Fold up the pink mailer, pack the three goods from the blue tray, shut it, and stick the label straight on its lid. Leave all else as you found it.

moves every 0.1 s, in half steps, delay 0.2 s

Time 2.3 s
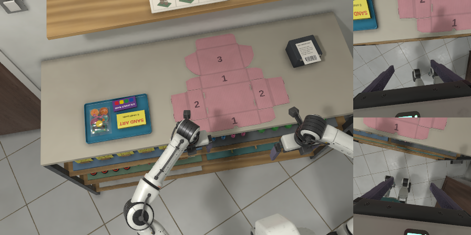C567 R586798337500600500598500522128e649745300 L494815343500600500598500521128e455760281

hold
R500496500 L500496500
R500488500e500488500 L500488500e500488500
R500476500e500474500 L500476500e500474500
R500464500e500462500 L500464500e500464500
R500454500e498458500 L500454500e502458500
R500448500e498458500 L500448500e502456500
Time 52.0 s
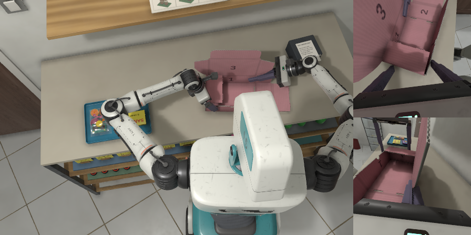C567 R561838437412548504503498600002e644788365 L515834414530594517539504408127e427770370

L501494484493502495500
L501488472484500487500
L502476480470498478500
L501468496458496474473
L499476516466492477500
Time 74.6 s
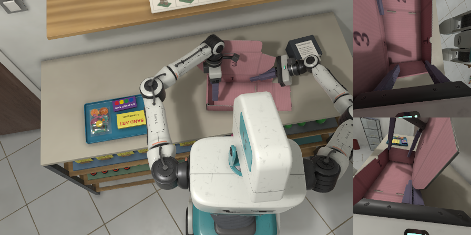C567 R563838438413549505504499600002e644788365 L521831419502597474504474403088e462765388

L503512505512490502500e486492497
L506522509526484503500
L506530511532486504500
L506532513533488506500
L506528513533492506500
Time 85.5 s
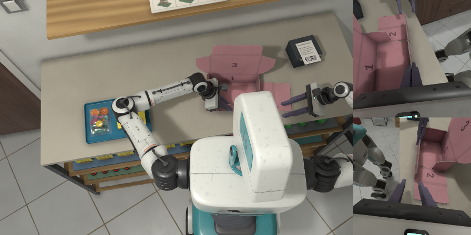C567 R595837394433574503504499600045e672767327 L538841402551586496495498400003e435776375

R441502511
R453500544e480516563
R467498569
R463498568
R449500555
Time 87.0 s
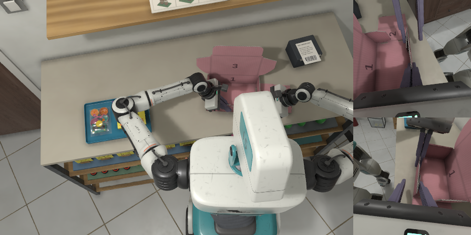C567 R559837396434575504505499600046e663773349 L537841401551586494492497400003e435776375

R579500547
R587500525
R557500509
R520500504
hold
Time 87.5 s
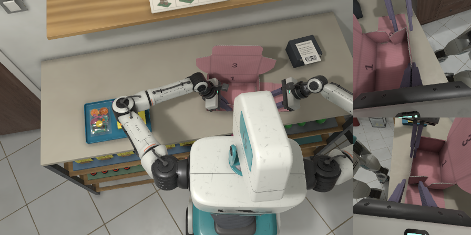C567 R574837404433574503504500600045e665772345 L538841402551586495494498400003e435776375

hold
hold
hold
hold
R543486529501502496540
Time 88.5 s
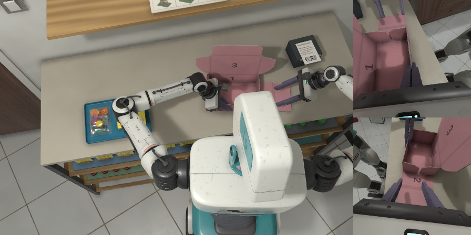C567 R591833413436577503504500600079e666769344 L538841402551586495494498400003e435776375

R578558498 L498490500498500487500
R537582499 L498490502499500486500
R488558500 L498494502
R449520503e493502515
R428502503
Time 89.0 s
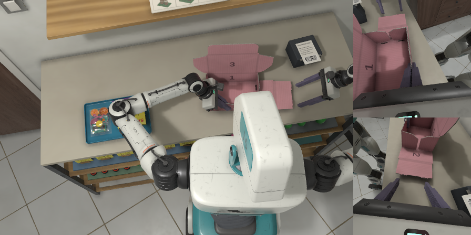C567 R615843416438578503504500600088e667772341 L537839402557582495494498400003e431777372

R424498504
R424496502502500500500 L504504499500500502500
R426492502504498499500 L511504498501502506500
R435484498505498493500 L514504499501504506500e521488518
R446474496506498489500 L515508497501504506500
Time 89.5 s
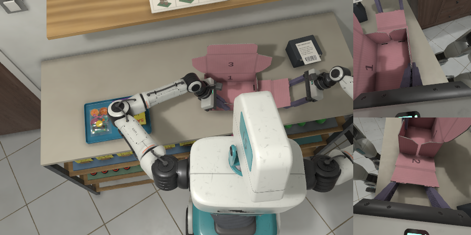C567 R598845417438579504506499600088e665773346 L536840402555583495496497400003e431777372

R438464494508498489500 L514510499499504506500
R455458502511500484500 L505508497
R459460500509500483500
R463466501505500487500
R469470500500500488500
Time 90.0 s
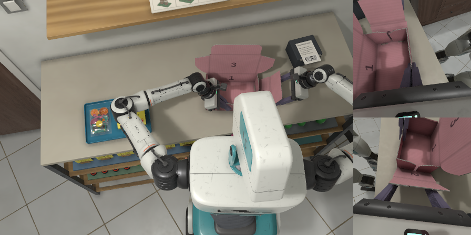C567 R584837417448585511505490599088e663769349 L537840402552585496496498400003e434775375

R474470499500500488500e482476529
R478468500500500488500
R480464500498500487500
R477464502498502487500
R471470503500502490500
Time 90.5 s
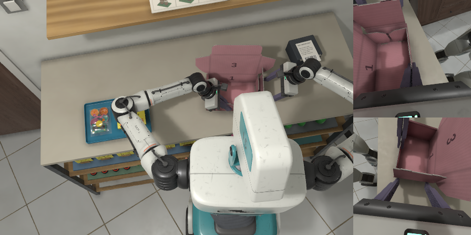C567 R576828417460591514505487599088e659764357 L538840402552586496495498400003e434776375

R459484500505502493500
R449498501510502492500
R445512502510502488500
R440522503511502484500
R450534507510504481500
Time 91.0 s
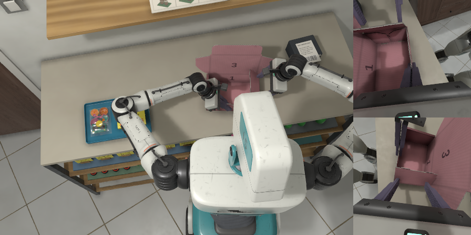C567 R567822417470594517505484599088e651759366 L538841402551586495495498400003e434776375

R462542509508506479500
R475550512512508480500
R485554513516508481500e450504527
R499552516516506483500e460508519 Le504498503
R511544518513504484500
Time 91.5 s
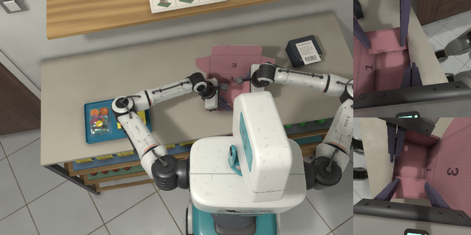C567 R555831419488596526504474597088e634760378 L537841402551586495495498400003e435776375

R524536513507504487500
R531522506502504488500
R540510502
R549502499
R555500498500496498500
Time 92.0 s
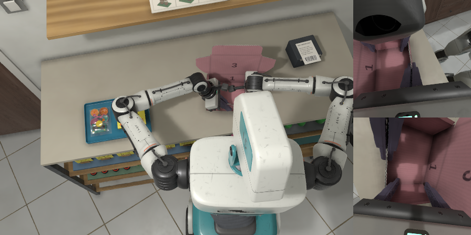C567 R559841422504594534504466594088e628762381 L538841402551586495495498400003e435775375

R559500499501494494500
R540494503514494492500
R513484507526494493500
R503470507530494493500
R503460507529496495500e509486496
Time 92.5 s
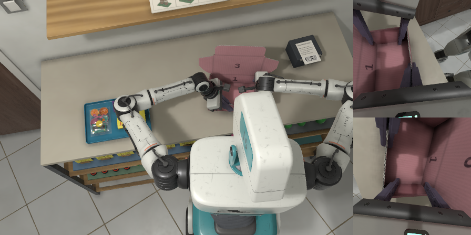C567 R568839422502592538503462592088e637761376 L540841401551586494493498400003e436776376

R509464506523502498500e507484497
R514472503514510499489
R520486500505520497500
R524500501497528493481
R526518501494522489500
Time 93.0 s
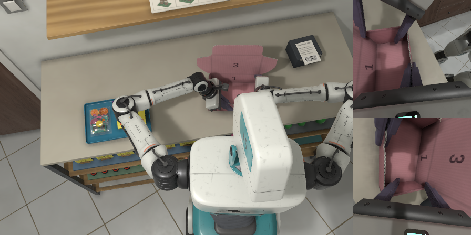C567 R568832424505581558506442581088e637759377 L539840402552585495493498400003e435776375

R526532501497512485500 L487508504499496504500
R527542499497506485500
R526544501
R527544499
hold
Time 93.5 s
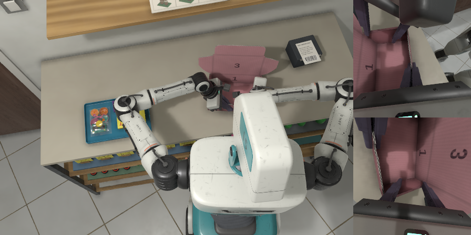C567 R569834424517581556517441579071e631762380 L539841402550586495492498400003e436775376

hold
hold
R501512504485490503500
R478484506482478511500 L487500502498496500537
R465460502472472519500 L487502502498496500500
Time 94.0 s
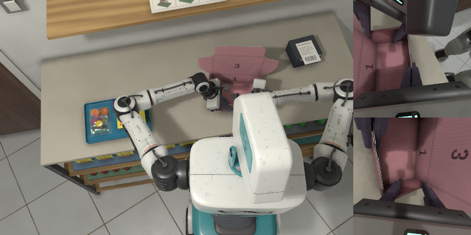C567 R570835424518579559516439577071e630763380 L539841402550586495493499400003e437775376

R463438489467472524470
R473438481468474531500e553468465 Le498502498
R487448481471476535500 L498494502
R513464484476482540500 L475456503
R535480486480488543500 L450418505500498500540
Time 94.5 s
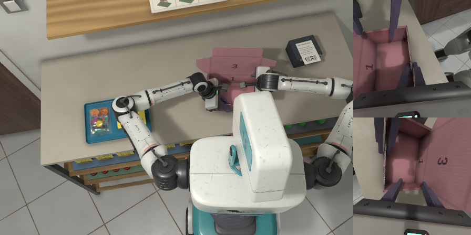C567 R562824422490591541508460591057e641756374 L538841402550586495494498400024e435776375

R547486487481490545500 L431412501500496502540
R551488487483492546500 L417426497497490504540e441454456
R553488488483492546500 L404444492497482504530
R551486487481492545500 L394458490497478506500
R551484489481492545500 L386466487497474507500
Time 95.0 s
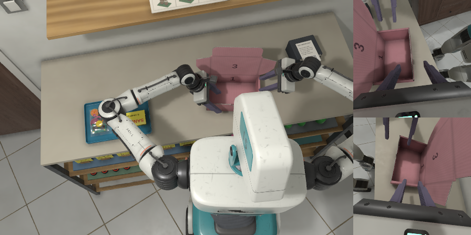C567 R572817419450584520508481598039e661762354 L523823402550587497499498400080e424766368

R549482497484492544500 L385470486494472509500
R542482524490492543500 L385468486494472509500
R532486557494494542500 L385470486497474507500
R520490577499498538500e458536561 L392474488497476507500
R514490588502500535500e442540568 L402474490497478507500
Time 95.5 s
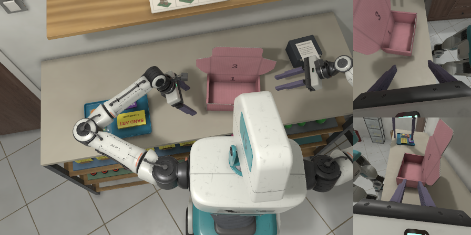C567 R586812419418557505505498600039e666769345 L492813399543590507524496403110e407761346

R493492570501500525500e442542560 L402474490497476507500
R455500532e464536530 L392472488497474507500
R429500509e484520509 L383468486497474507500
R422498504e489510506 L381468484497472507500
R424500504500502500500e488506510 L385470486496472509500
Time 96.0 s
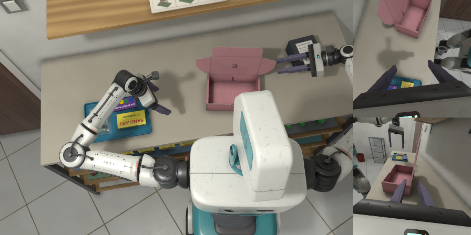C567 R585810436406534503504500600039e653780359 L463805397535592514546496411110e400758325

R424502502e485506513 L385470486496472509500
R441500501500500500460 L383468486496472509500
R473500501 L381468486496472509500
R496500501 L383470484496472509500
L385470484496474509500
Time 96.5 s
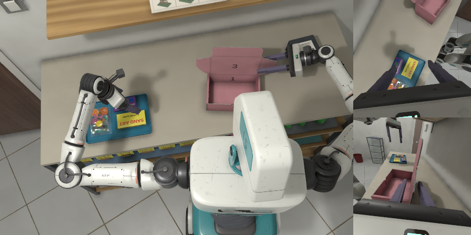C567 R565810437406534504504500600039e649782362 L431796393524595519568497427110e399757311

L410484491497480507500
L461512501499490504500
L495524507
hold
R500500500
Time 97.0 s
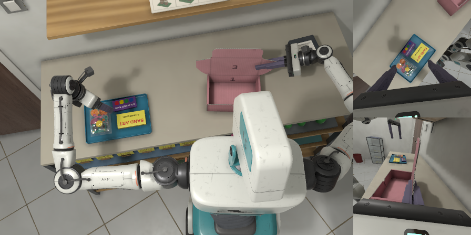C567 R565810437406534504504500600002e649782363 L406791390515597521581500442110e399757307

hold
hold
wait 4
R501496496 L520532502495522505474
R500492492 L540564503492544513500
R499494486500498500500 L548578507489552514500
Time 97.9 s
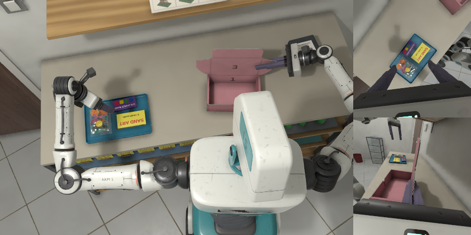C567 R565810437406534504504500600002e649782363 L407793390514597521581500442110e399757307

R498496477 L546576507491552515500
R499498475500496502500 L544574506491552515500
R499498475 L544574504491552515500
R498502479 L544576506491552515500
R499504484500498500500 L541572508492548513500
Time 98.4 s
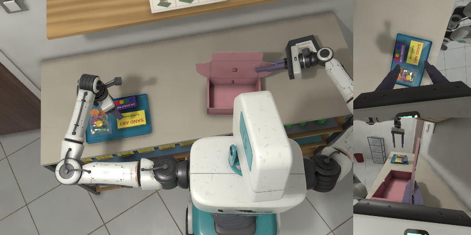C567 R564809433406534503503500600002e652782360 L418812392508599507546502411084e399758314

R498504489 L526556505494530509500
L508540501
R500502500 L500522498
hold
hold
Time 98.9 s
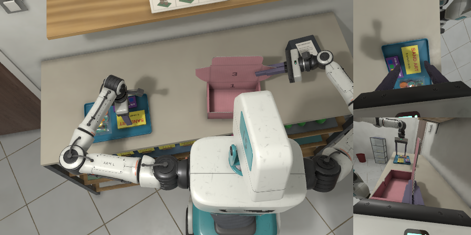C567 R564810429406534501501500600002e653782358 L427830393499600499514499401084e400760324

hold
L498536500
L496568497
L496560497
L498536500
